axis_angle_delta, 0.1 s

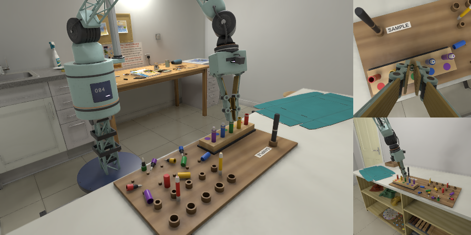R 944 200 116, 24 -11 -97, -41 -91 0, 9. Base. Camera 1399 -447 440, -72 58 -39, 64 76 -5

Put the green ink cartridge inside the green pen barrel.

position: 0.0 0.0 0.0; gripper: 2.1
base: 0.0 0.0 0.0
